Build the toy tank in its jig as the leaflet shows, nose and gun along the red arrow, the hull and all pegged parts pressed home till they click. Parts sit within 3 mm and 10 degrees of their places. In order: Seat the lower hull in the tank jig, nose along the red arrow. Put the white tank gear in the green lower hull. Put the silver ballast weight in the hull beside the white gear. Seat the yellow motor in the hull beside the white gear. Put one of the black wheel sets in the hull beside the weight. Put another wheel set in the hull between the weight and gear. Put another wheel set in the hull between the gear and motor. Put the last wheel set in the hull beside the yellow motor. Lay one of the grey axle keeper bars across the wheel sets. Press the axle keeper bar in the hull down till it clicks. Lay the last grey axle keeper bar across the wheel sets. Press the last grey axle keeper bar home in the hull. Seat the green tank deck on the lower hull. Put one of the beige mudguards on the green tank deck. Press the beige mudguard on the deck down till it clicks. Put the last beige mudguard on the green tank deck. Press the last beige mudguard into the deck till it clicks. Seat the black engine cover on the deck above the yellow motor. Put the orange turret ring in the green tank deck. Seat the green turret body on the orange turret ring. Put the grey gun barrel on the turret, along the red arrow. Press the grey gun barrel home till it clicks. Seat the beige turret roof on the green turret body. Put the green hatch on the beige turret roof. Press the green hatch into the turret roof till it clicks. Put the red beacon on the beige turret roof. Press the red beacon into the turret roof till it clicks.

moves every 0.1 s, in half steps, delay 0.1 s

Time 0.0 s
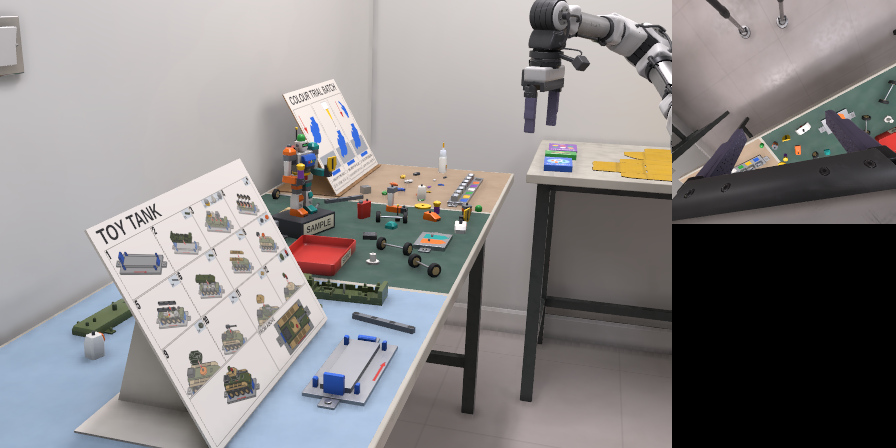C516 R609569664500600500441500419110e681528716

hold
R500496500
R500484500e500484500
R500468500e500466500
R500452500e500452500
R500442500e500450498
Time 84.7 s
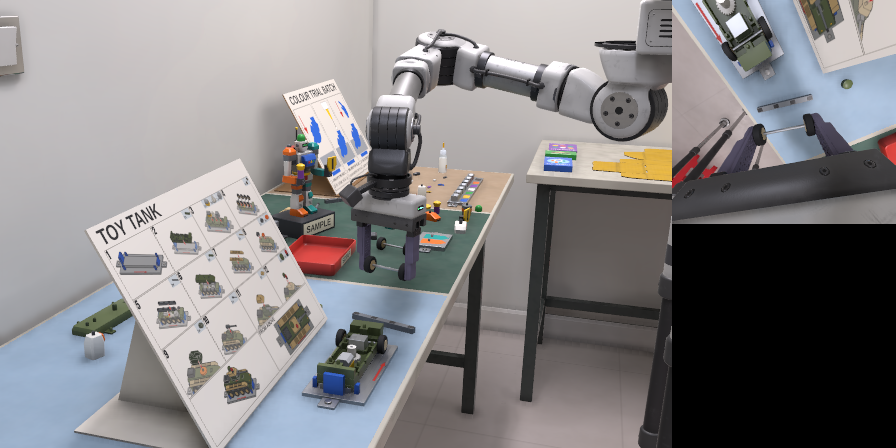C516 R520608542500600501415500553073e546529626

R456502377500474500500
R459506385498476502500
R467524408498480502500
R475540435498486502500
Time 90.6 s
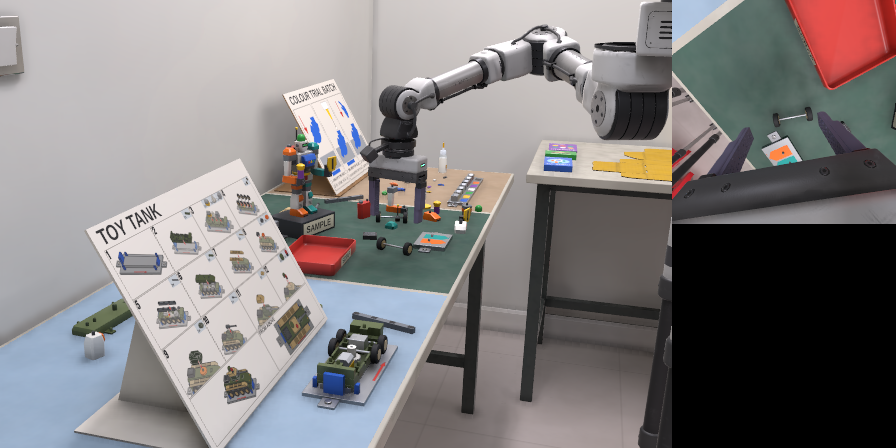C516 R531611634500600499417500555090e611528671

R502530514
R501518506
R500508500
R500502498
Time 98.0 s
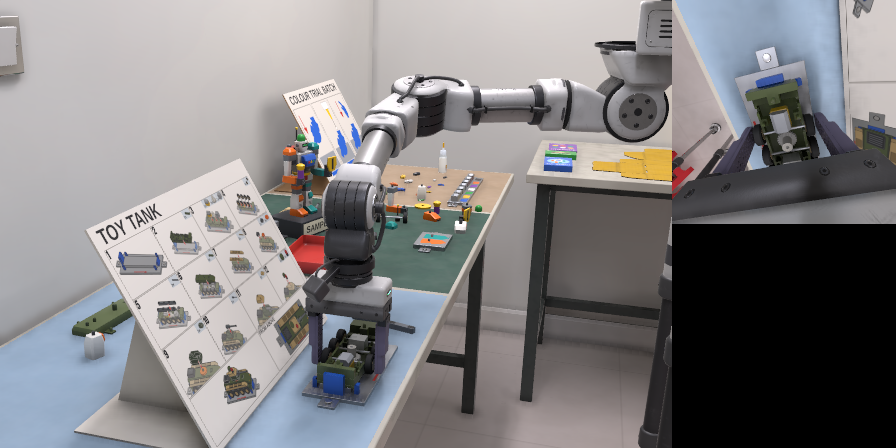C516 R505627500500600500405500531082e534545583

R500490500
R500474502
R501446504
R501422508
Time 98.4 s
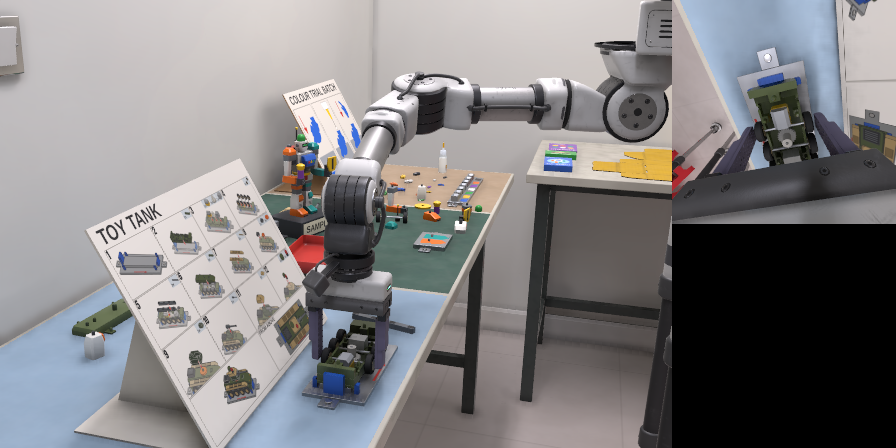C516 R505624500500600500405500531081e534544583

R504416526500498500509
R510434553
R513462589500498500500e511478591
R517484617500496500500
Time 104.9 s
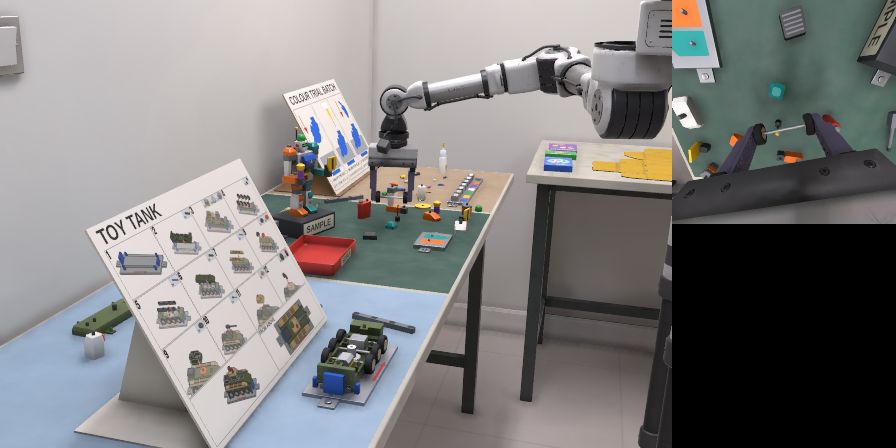C516 R532614692500600500401500510073e619538673

R485462411500502500500
R481484383500504500500
R478498362498504498500
R476500358498504498500
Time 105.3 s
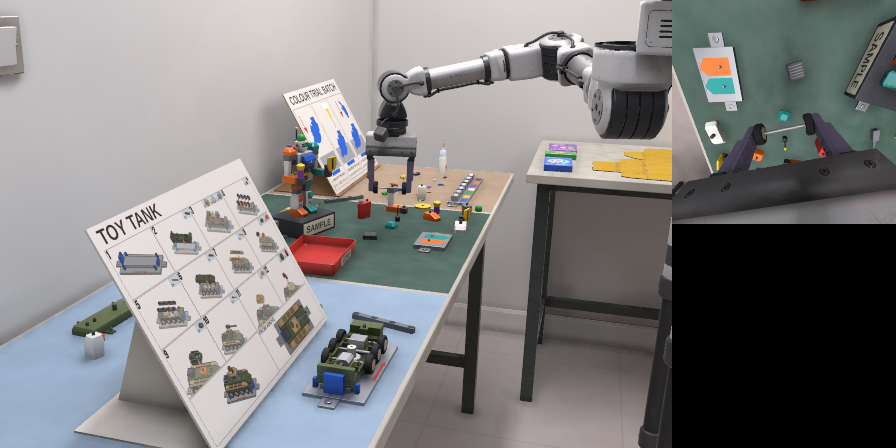C516 R529607673500600501401500512073e619531672

R475502354498504500500
R475502354500504500500e449498493
R477502354500504500500
R477502356500506500500
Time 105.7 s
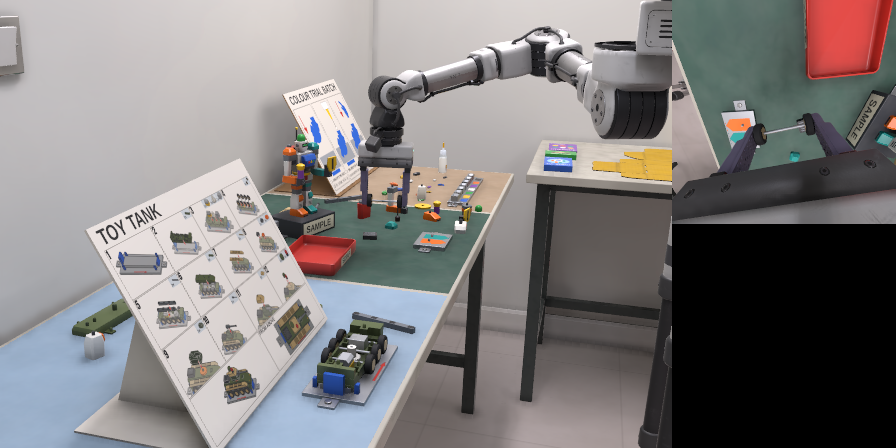C516 R525607644500600501401500515073e611528671

R477502356
R477500356498504500500
R477500354498504500500
R475500354498504500500
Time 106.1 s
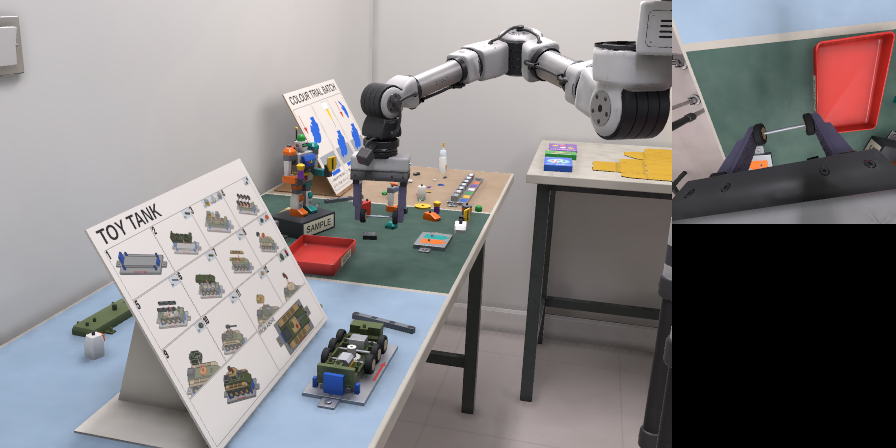C516 R521607616500600500402500518073e595528667

R475502354500504500500
R477502354500504500500
R477500354498504500500
R477500354498504500500
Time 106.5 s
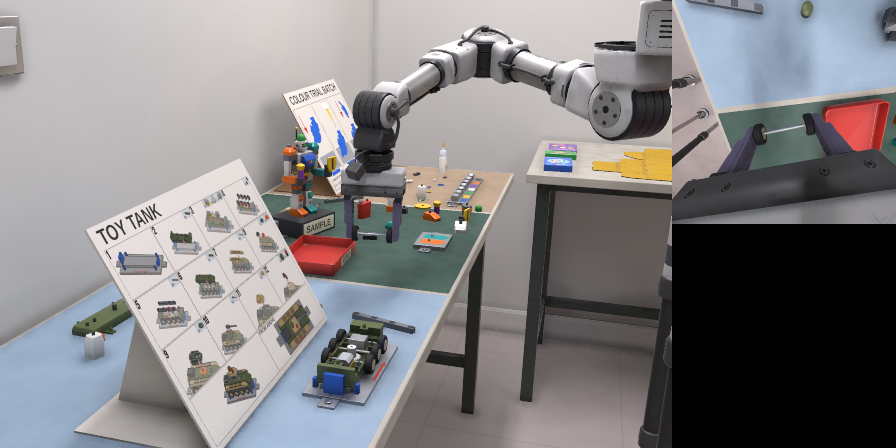C516 R516608587500600501402500521073e574527657

R477500356498506500500
R477500356
R477500356500504500500
R479500353500504500500
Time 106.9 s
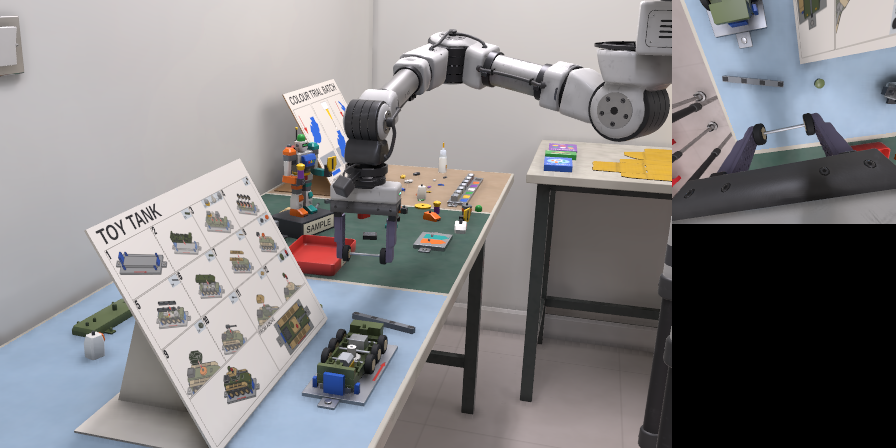C516 R512608558500600500403500524073e555529639

R479500353
R477500354498504502500
R477500354498504502500
R477500356498506500500
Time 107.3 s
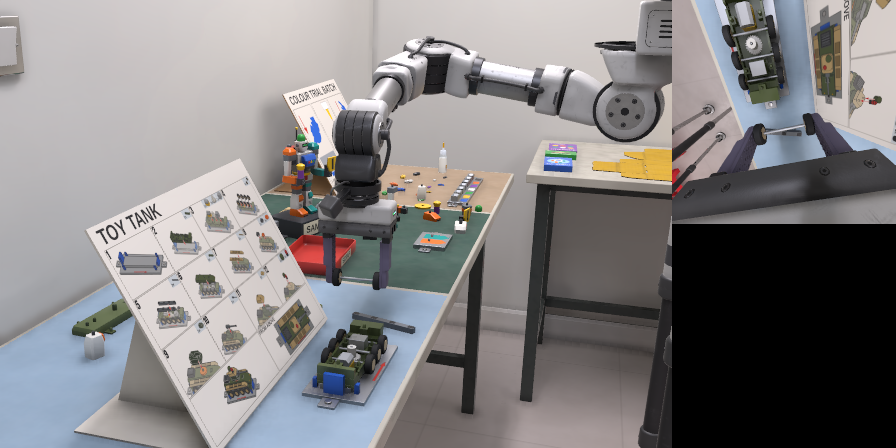C516 R508608529500600501404500527073e541531615

R478500358
R479504364498504500500
R482520385
R486536417498502502500
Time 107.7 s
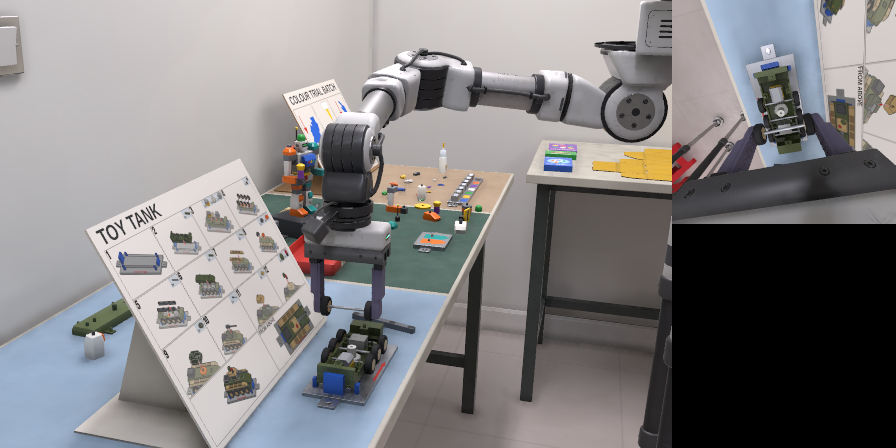C516 R504609501501600500404501530073e534535588

R489548453500502502500
R493544479
R495534493
R498520498
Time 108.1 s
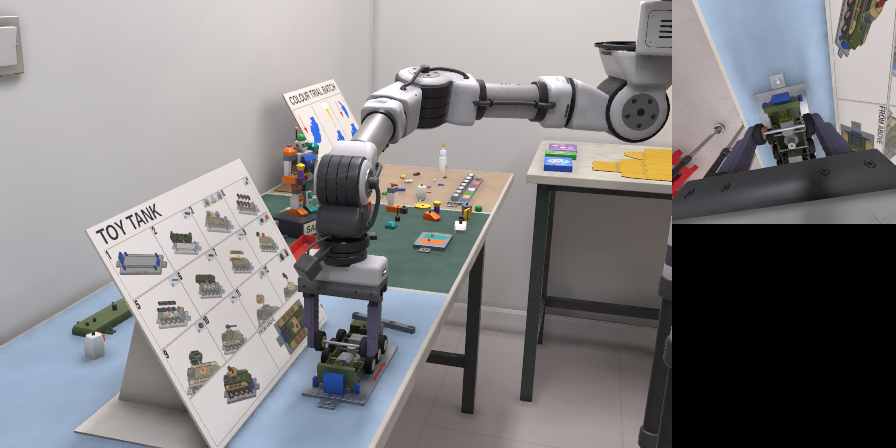C516 R502617492500600501405500531073e534540575

hold
R500504502
hold
hold
hold
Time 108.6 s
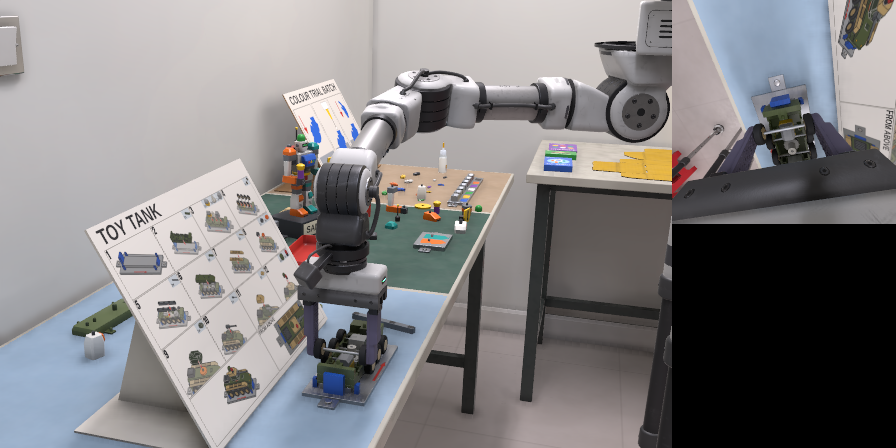C516 R502619492500600500405500530073e534542575

R498504500
R496510501
R498518500
R500524500
R500524500
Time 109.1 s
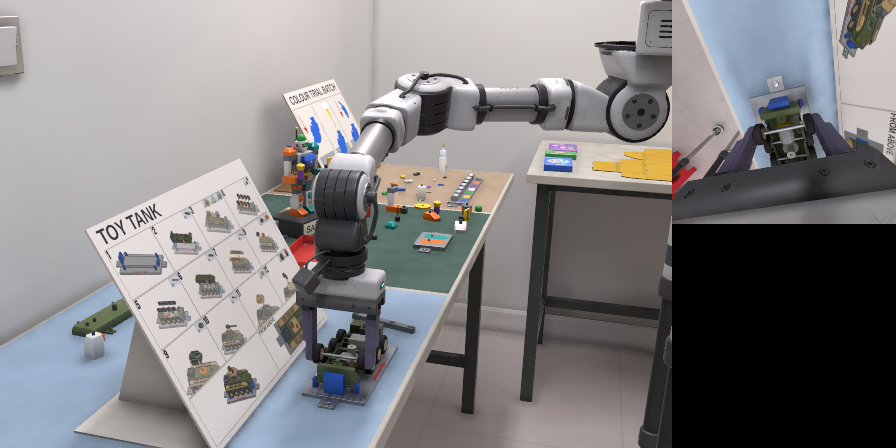C516 R502622492500600500405500530073e534543574

R500520500
R500514500
R500512500
R500510500
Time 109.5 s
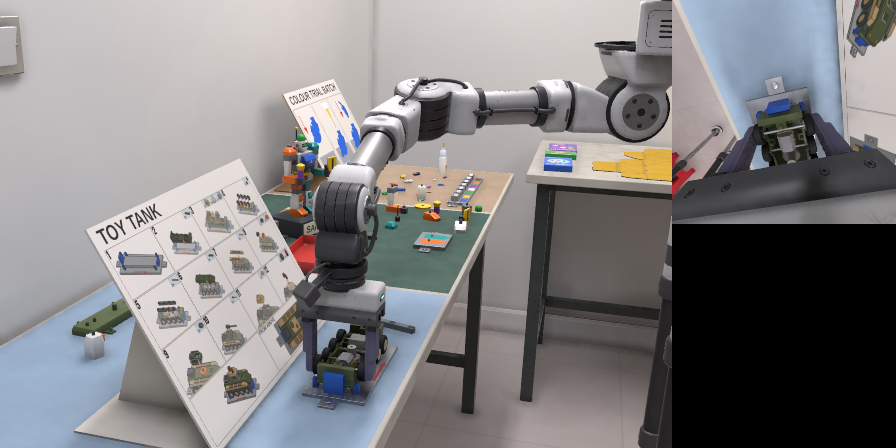C516 R502625492500600500405500530073e534545574

R500508500
hold
hold
R500502500500502500510
R500502500500502500508
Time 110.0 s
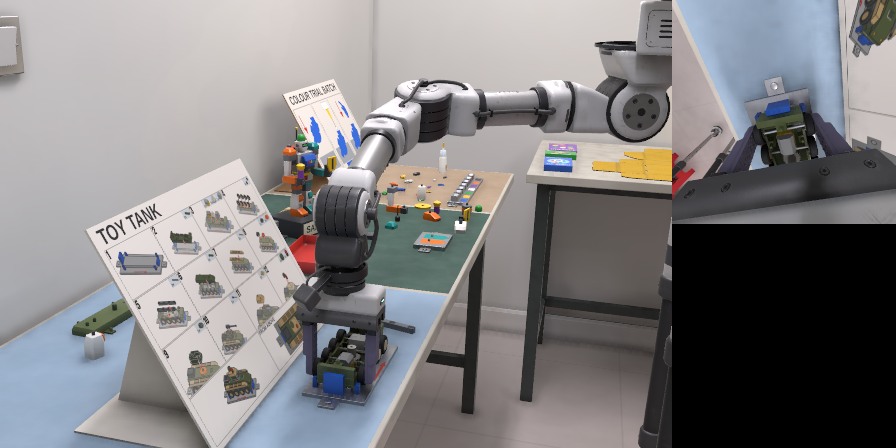C516 R502626492500600500405500530073e534546574

hold
hold
R500490500
R500474500
